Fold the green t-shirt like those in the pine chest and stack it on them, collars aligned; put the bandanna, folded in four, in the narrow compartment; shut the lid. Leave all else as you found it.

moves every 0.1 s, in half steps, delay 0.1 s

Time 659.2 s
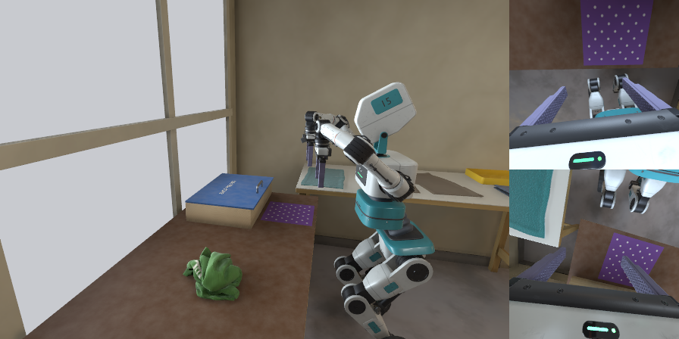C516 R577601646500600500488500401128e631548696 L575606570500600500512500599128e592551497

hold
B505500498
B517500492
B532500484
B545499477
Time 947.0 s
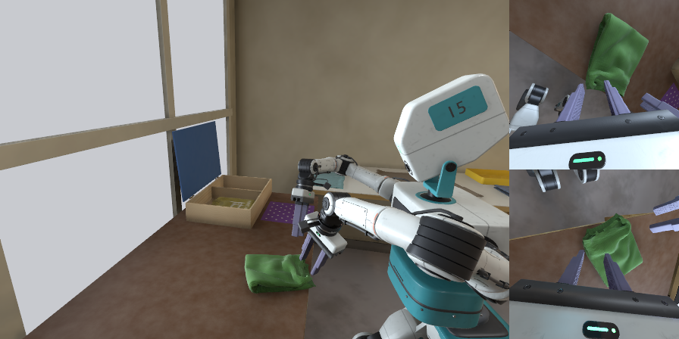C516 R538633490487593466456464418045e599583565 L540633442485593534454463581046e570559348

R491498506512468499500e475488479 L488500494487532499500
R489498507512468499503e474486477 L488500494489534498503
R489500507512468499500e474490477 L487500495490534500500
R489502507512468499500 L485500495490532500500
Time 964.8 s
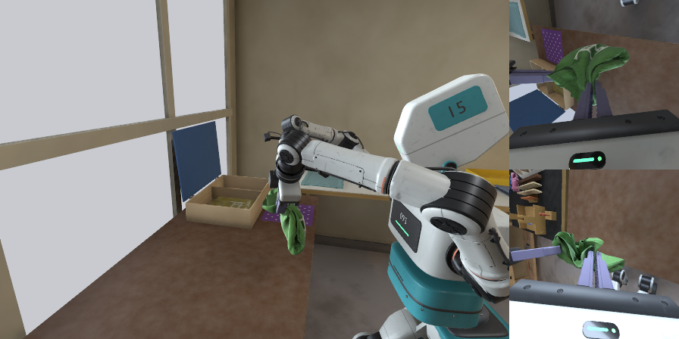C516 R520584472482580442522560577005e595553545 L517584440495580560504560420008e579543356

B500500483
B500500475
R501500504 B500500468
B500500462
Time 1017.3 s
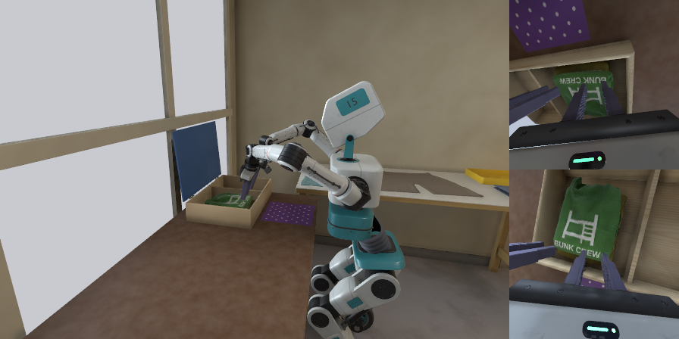C516 R491626605468593481517525595034e575552658 L486626574482593531470525408034e531555486

R532500505506502490500 L560502482492500492500
R531502503506500490500 L566504485492500494500
R533504501506500490500 L571504486492500494500
R533504501504502491500 L575506489492498494500
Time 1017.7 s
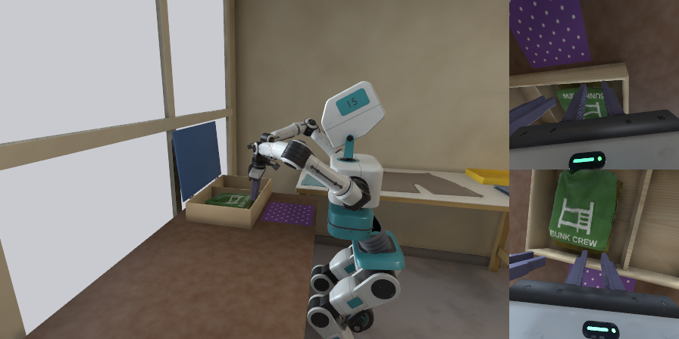C516 R498626607476596485520520596031e577550658 L499626570489596525472521406034e534552483

R534504498504502491500 L577508489492498494500e520476496
R533506499506502490500 L578508491492500494500e518476500
R531506499506500490500 L578510493492500494500e515480503
R527506500506500490500 L575510495492500494500e512484508
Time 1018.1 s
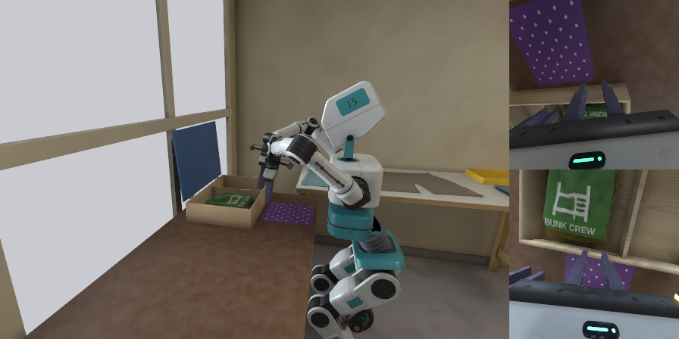C516 R506627607483598490522514596031e578548657 L518627567493598519474516405034e539546483

R525506501504502491500 L571510498492500494500e511484512
R520508498505502493500 L566510501493500495500e512482518
R518510498503500493500 L565510508495500495500
R518512498503500493500 L567512514495500497500
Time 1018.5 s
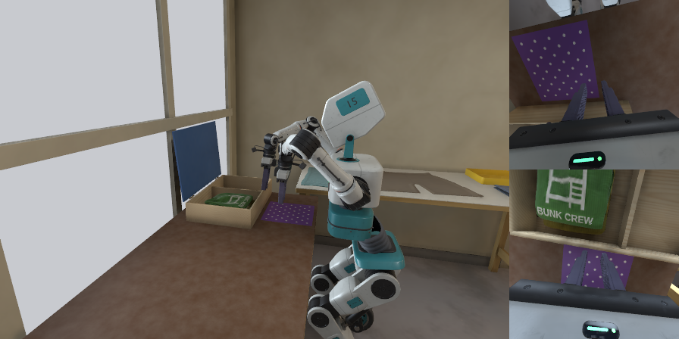C516 R511628607488599493524510597031e578547656 L532629567496599514475513404034e541543485

R516516498503500495500 L566514522493500497500
R514518499503500495500 L566514528493500497500
R512520499503500495500 L565516533495500497500
R512522499503500493500e493498489 L563520535495500497500
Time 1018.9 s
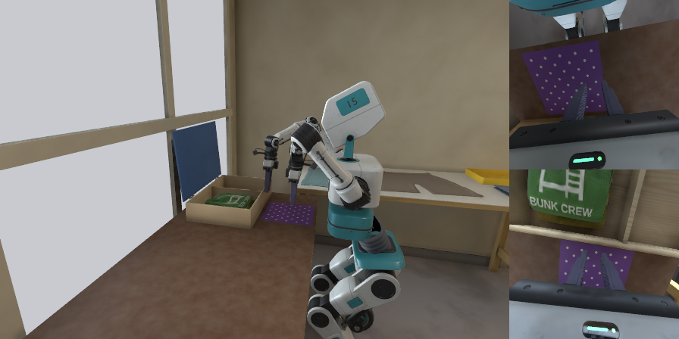C516 R515632606493600495524506597031e577547655 L549633573498600509475508404034e544538498

R512524499503500493500e491500488 L560522538493500497500
R508528500503500495500e488506491 L556522541495500495500
R508532500503500495500e484510493 L550528540495500497500
R506540499503500495500 L544536541496500499500
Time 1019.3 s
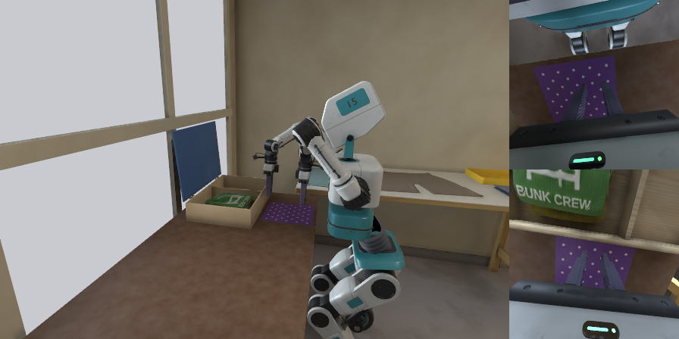C516 R517637606497600498524503597031e575548653 L560637580500600505475504403034e546537511

R504548499 L540548542496500499500
R502560500502500498500 L534560543496500501500
R502564502502500498500e473538508 L529564545498500500500
R500540500e482532512 L518540527
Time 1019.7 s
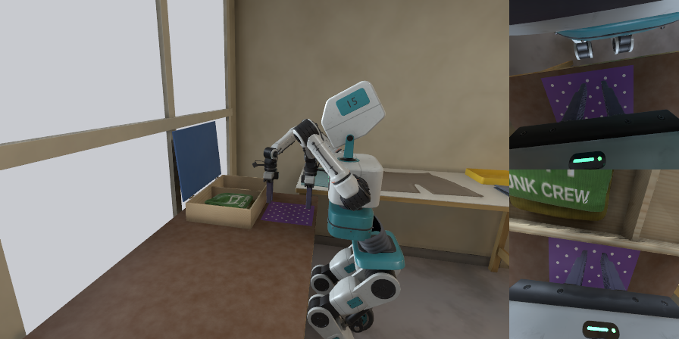C516 R518647606500600499525501597031e571551652 L569647590500600500475500403034e549540529

R500512500e495512505 L506512509500500500500
Re500502500 L500500500
hold
hold
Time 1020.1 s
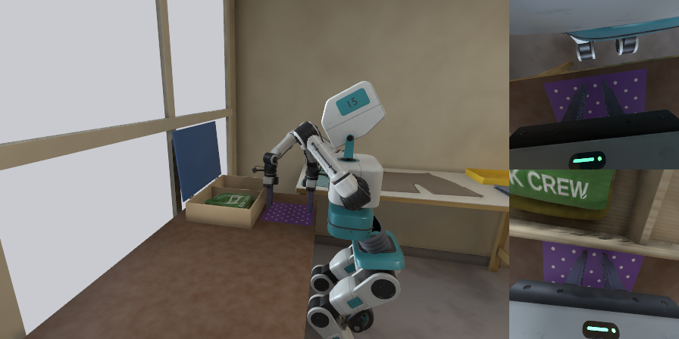C516 R518653606500600500524500597031e569556653 L571653593500600500475500403034e551542535

hold
R500500500 L498498498
hold
L500500498
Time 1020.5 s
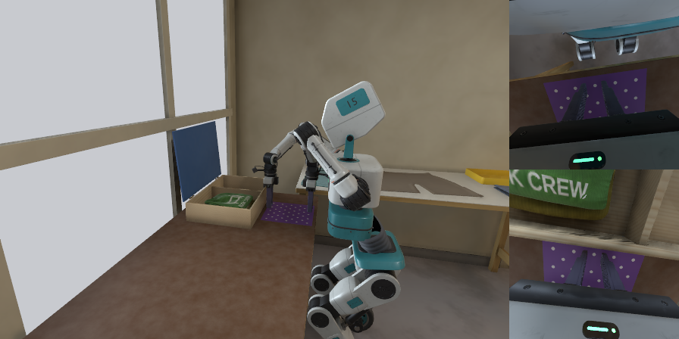C516 R518653606500600500524500597031e569556653 L571652593500600500475500403034e550542535

hold
hold
hold
R500512500 L500512500
R498524502 L500524498e490512510
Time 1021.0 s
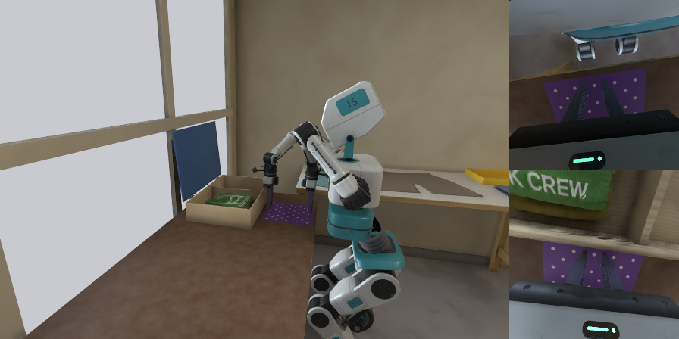C516 R518653606500600500524500597031e568556653 L571653593500600500475500403034e550543535

R498518502 L500518498e472526504
Le458536495
L500500500e453542492
R500500500 Le456544494
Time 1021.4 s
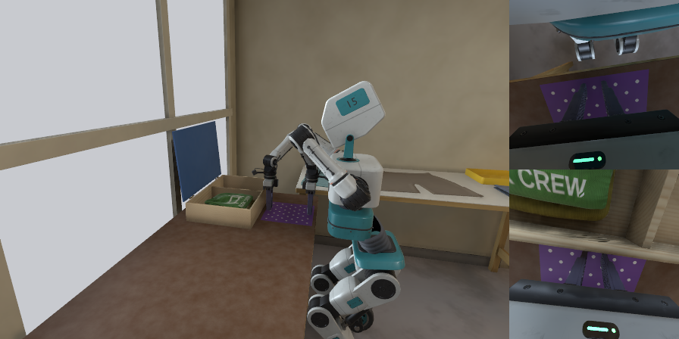C516 R518656606500600500524500597031e568557653 L571656593500600500475500403034e545547535

Le458548495
R500502500 L500502500e462548496
R500510500 L500510500e478532501
R500516500 L500516500e493514504
